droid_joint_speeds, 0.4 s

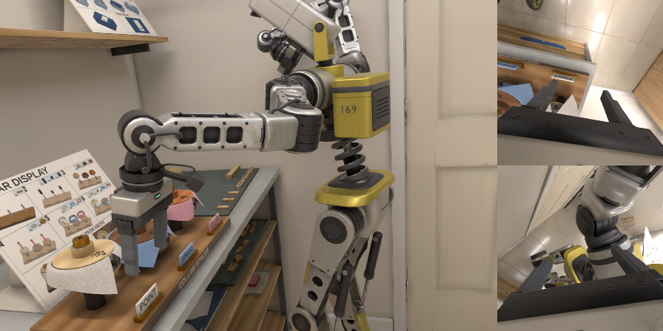R joints 163 20 -139 117 -4 109 144, 175 -162 393, -72 -24 -64, -69 19 70, 110. L joints 99 132 -85 71 85 -93 -39, 11 728 176, 13 5 -99, -38 93 0, 82. Torso joints 452. Base. Camera -516 1067 467, 62 -74 -26, -78 -61 -11

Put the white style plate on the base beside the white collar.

[0.00, 0.00, 0.00, 0.00, 0.00, 0.00, 0.00, 0.00, -0.09, -0.02, 0.14, -0.13, 0.02, -0.08, -0.11, 0.26, 0.000, 0.000, 0.000, 0.000]
